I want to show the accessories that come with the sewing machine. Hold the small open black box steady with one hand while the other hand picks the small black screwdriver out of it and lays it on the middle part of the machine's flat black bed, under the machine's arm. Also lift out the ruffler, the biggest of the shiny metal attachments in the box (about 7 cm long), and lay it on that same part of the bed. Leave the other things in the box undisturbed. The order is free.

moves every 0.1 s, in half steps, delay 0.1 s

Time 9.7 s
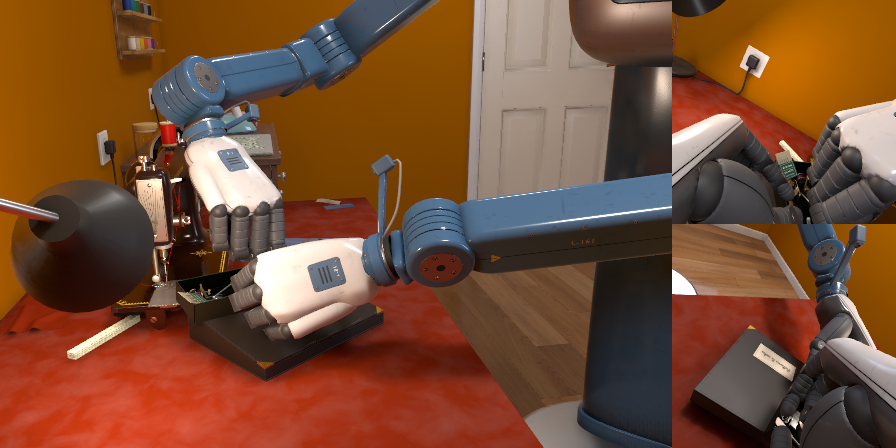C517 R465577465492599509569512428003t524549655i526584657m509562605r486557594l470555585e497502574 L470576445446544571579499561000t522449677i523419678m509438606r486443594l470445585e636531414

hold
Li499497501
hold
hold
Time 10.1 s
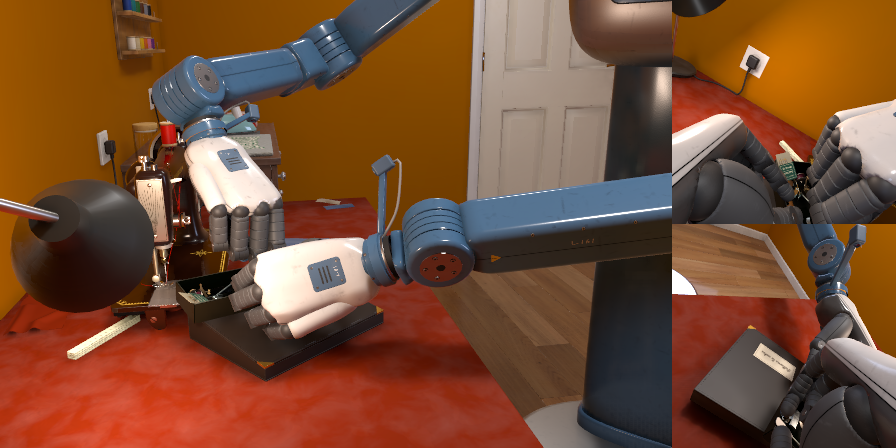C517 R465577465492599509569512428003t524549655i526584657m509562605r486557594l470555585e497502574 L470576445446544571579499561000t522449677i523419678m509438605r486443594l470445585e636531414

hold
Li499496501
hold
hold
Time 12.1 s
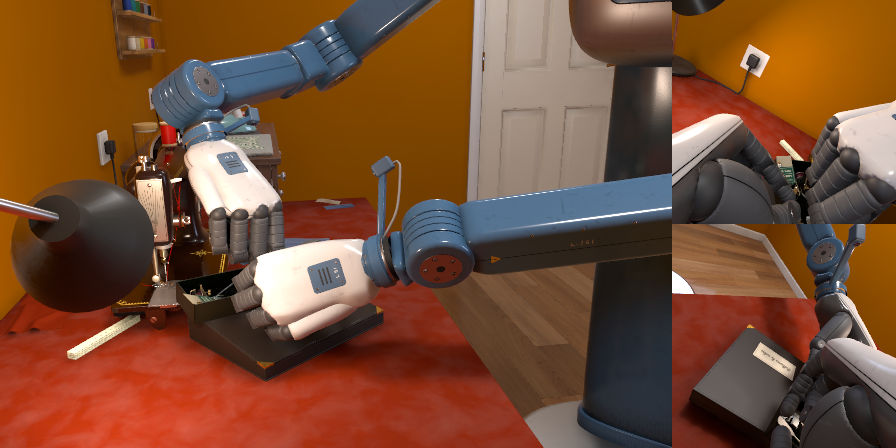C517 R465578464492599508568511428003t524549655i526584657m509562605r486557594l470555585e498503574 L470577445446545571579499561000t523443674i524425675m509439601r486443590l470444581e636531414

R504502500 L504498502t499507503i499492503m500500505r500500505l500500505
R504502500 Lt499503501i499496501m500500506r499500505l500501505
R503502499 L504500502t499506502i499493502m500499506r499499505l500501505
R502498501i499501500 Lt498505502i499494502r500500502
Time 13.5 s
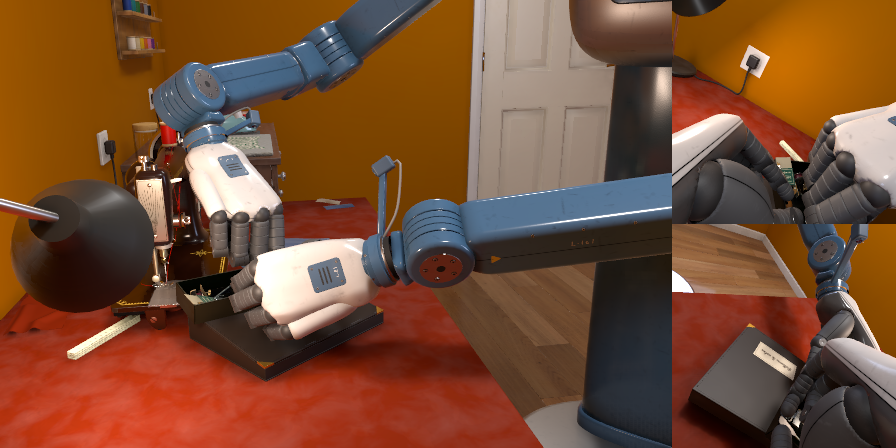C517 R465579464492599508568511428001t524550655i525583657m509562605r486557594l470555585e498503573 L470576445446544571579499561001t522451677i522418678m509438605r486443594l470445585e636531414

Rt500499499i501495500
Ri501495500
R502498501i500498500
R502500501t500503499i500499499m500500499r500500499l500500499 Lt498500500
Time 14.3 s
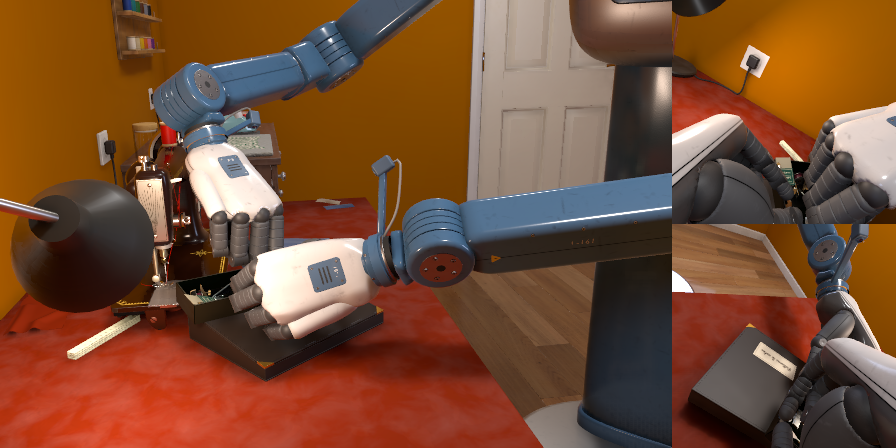C517 R465579464492599508568511428000t524552654i526578656m509562600r486557590l470556581e498503573 L470576445446544571579499561001t521450677i522417678m509438605r486443594l470445585e636531414

Rt500502499m500500496r500500496 Lt498499500i499497501
Rm500500496r500501496l500501497
Rm500501497
R502500501t501503499i501496498m500501497r500501497l500501498
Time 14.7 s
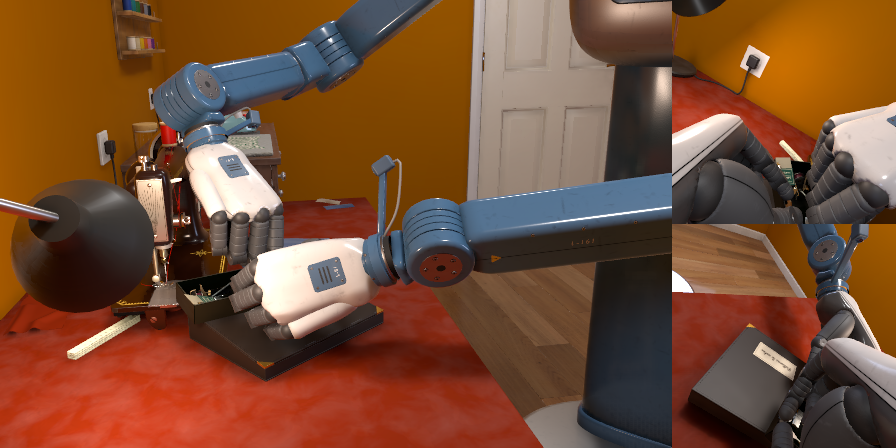C517 R465579464492599508568511428000t524552654i526578656m509562594r486558585l470557577e498503573 L470576445446544571579499561001t521449677i522417679m509438605r486443594l470445585e636531414

Rr499501497l500501498 L504500502
Rm500501498r499502498l500501498
Rt500503499r499502498 Li499498500
R502498501
R502492501
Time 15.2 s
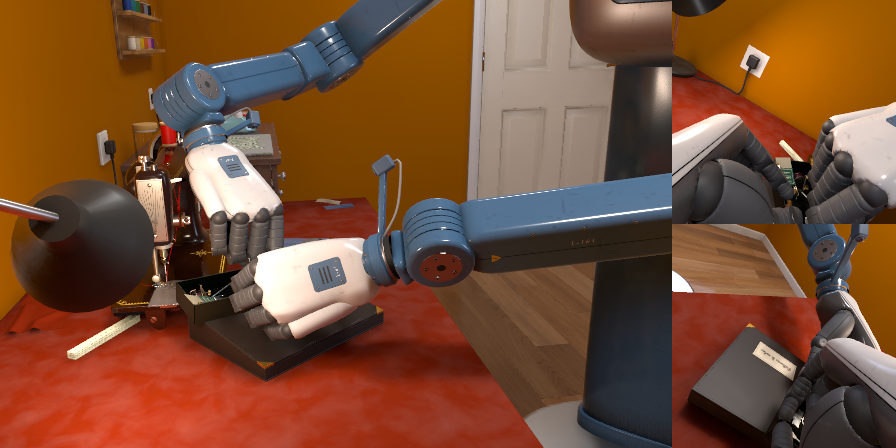C517 R465579464492599508568511428000t525552654i526578656m509564592r486559582l469559574e498503573 L470576445446544571579499561001t521449677i522417679m509438605r486443594l470445585e636531414

R504484500
R504472500t500502499i500497499
R507464499i500498499m500499502r500500501l501499501 Li499498501
R508454497t500502499m500499503r500499502l501499502 Li499499501
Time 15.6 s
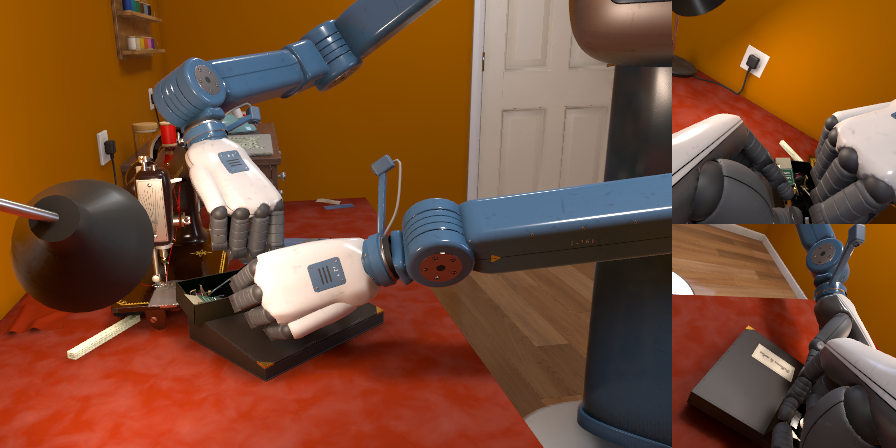C517 R466576464492599508568512428000t524552654i526577656m509564592r485560582l469559574e497501574 L470576445446544571579499561001t521449677i522417678m509438605r486443594l470445585e637531414

R508448497m500499503r500499503l501499503
R507450504500502500500m500500503
R505458512497508501500
R503476524495518502500 Li499499500
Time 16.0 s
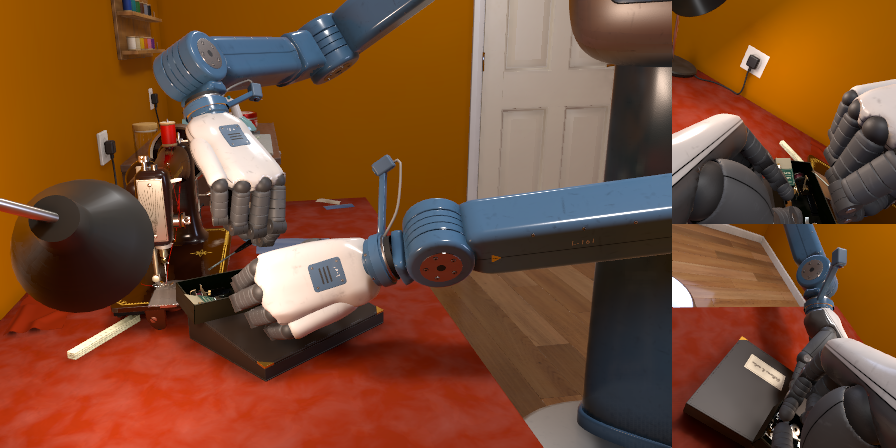C517 R467567463492599508568512427000t524552654i526578656m509562595r486559585l470557577e496499576 L470576445446544571579499561000t521449677i522417679m509438605r486443594l470445585e637531414

R502490537491526504500
R502504546489530504500t500503499e517460578 Li500499499
R501506547488530505500i500497499m500500499e517452578
R500506545488530505500m500500498r500501499l500500499e518452572
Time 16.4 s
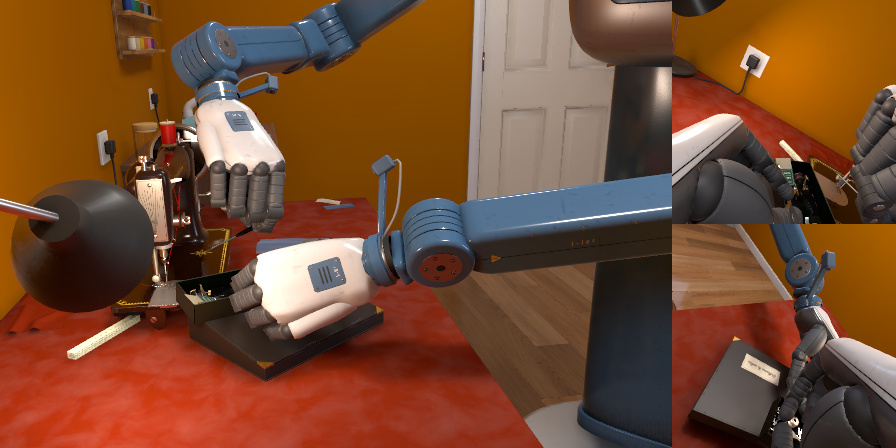C517 R466565470490599505555509417000t524552654i526578656m509562596r486559585l470557577e498492589 L470576445446544571579499561000t521449677i522417678m509438605r486443594l470445585e637531414

R500506540489528504500t501504499i501496499m500500497r500501498l500501498e519458564
R501506538489526504500i501496498r500501497
R501506538491524504500m500501498l501501498
R501504538491524504500e530484547
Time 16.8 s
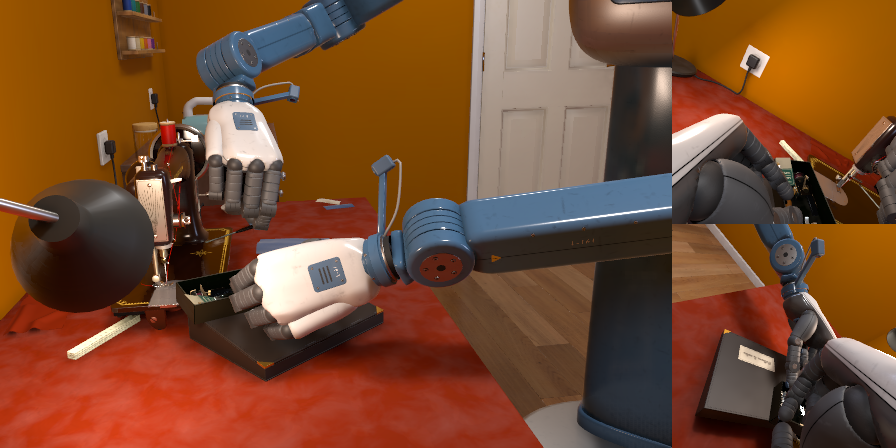C517 R465566479487599499534503406000t524552655i526577657m510563593r486560583l469558575e502479606 L470576445446544571579499561000t521449677i523417678m509438605r486443594l470445585e636531414

R502504537491524504500e547516544
R503506539491528504500e573552546 Li499500501
R501508547488532505500e587558549 Lt498500499
R499510551487536507500e588550547 Lt499500499
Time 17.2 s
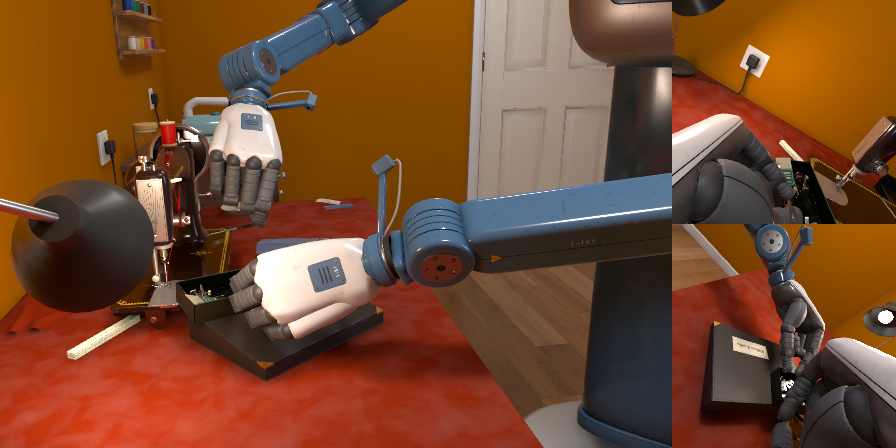C517 R465567485484599495518497402000t525552655i526577657m510564592r486560582l469559574e511482614 L470576445446544571579499561000t521449677i522417678m509438605r486443594l470445585e636531414

R496510547489536508500e586546539 L504502502
R492512538494536508500e580556523
R484514528498538508500
R478516520500538509500
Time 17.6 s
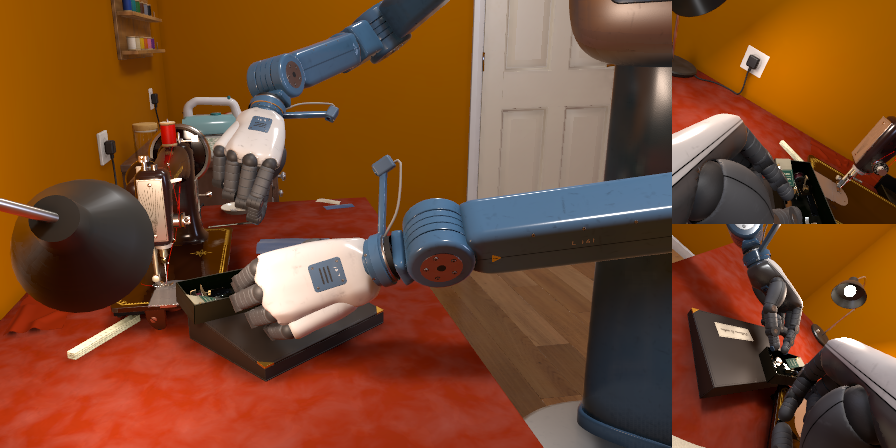C517 R463570495479597491493489401000t525552655i526577657m510564592r486560582l469559574e530492623 L470576445446544571579499561000t521449676i522418679m509438605r486443594l470445585e636531414

R477516515500538509500
R477516515500538509500 L504500502i500500499
R477516515500538509500 Lt499500501
R477516515499538511500
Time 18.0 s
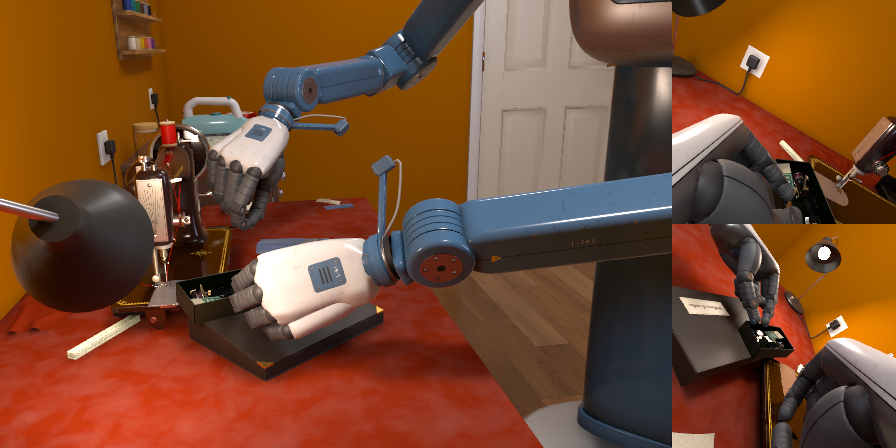C517 R457574500473596497467487407000t525552655i526577657m510564592r486560582l469559574e545509620 L470576445446544571579499561000t521449676i522418678m509438605r486443594l470445585e636531414

R476516512501538512500 Li499499500
R478516513502538510500
R477514511500536509500
R479514510500532509500 Li499498501
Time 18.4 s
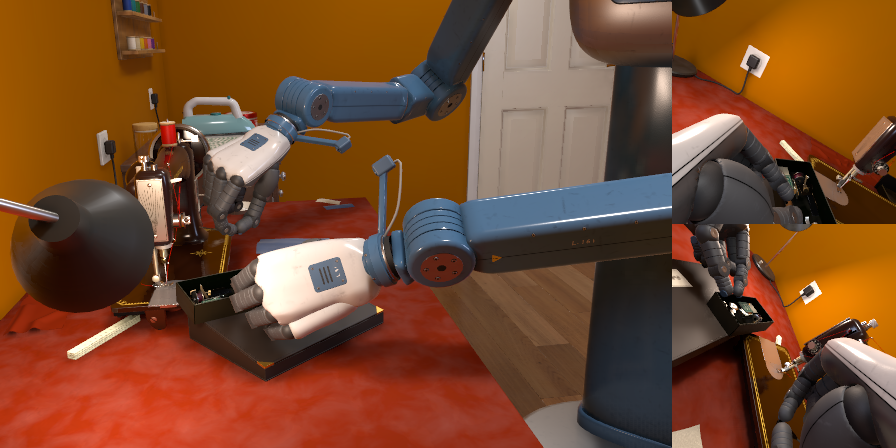C517 R451578504467594505441484421000t525552655i526577657m510564592r486560582l469559574e563529606 L470576445446544571579499561000t522449677i523418678m509438605r486443594l470445585e636531414

R483512507503530508500
R484512505501526507500
R483512503502522505500
R480516499502516505500
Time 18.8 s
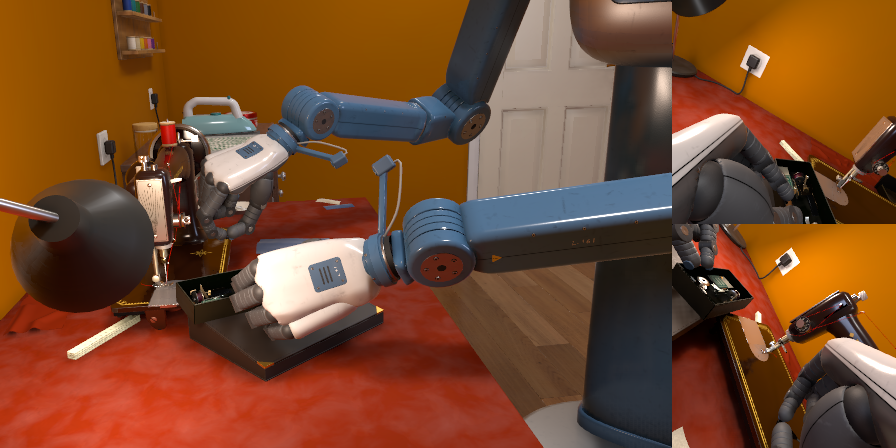C517 R447581507465593511427480434000t525552655i526577657m510564592r486560582l469559574e572539594 L470576445446544571579499561000t521449677i522418678m509438605r486443594l470445585e636531414

R478520495 Lt498501500
R480520495
R482516495t500504498i500497499
R491508495
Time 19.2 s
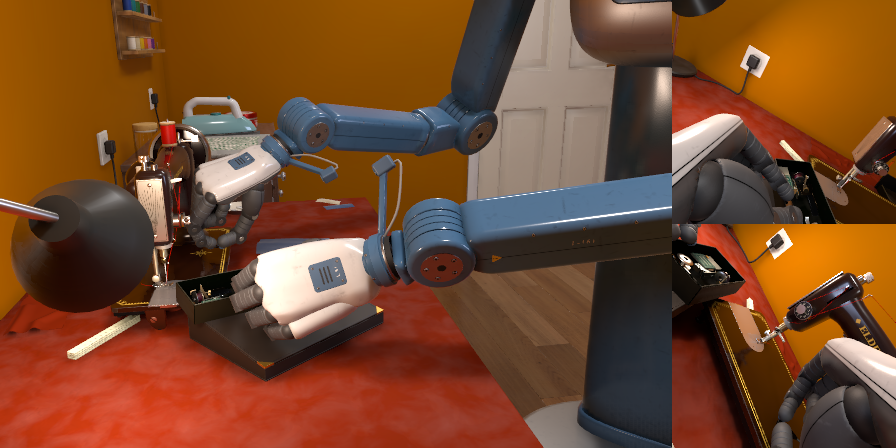C517 R442584507464592514424480438000t525552655i526577657m510564592r486560582l469559574e571541589 L470576445446544571579499561000t521449677i523418678m509438605r486443594l470445585e636531414

R497502496t500503498i500498499m500499501r500500501l500499501 L504502502
Rm500499502r500500502l500499502 Li499497501
Rm499499503r500499502 L504500502
Rr500499502l501499502
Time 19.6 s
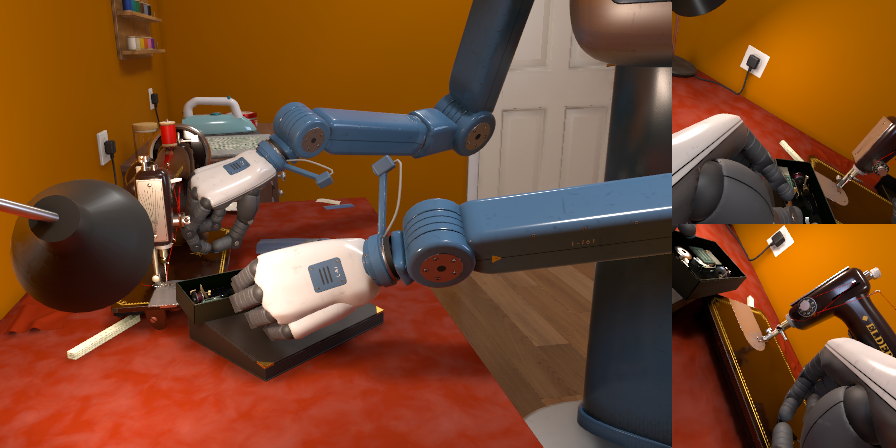C517 R441586506464592514424480438000t524552654i526578657m510562594r486559584l469558576e570541588 L470576445446544571579499561000t521449677i522418678m509438605r486443594l470445585e636531414

hold
hold
hold
R503500499 Lt498502499
R503504499m500500502 Li499498500
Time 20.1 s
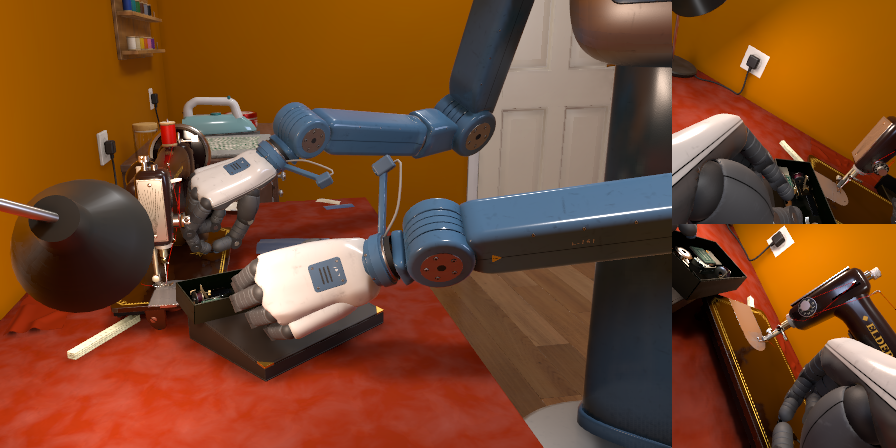C517 R441586506464592514424480438000t524553654i526578657m509562595r486559585l470557577e570541588 L470576445446544571579499561000t521449676i522418679m509438605r486443594l470445585e636531414

R503506499
R502504501
R502502501 Lt499501501
R502496501
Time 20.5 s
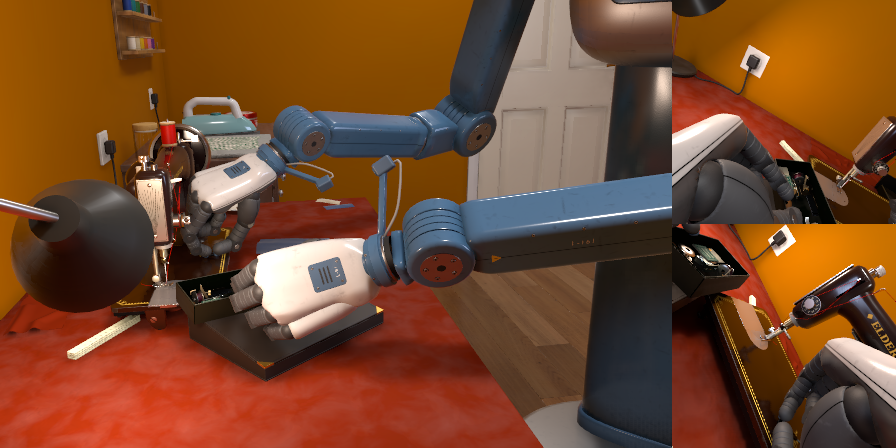C517 R441588506464592514424480438000t524553654i526578657m509562596r486559585l470557577e571542588 L470576445446544571579499561001t521450676i522418678m509438605r486443594l470445585e636531414

Lt499500501
hold
hold
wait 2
Rt500502500
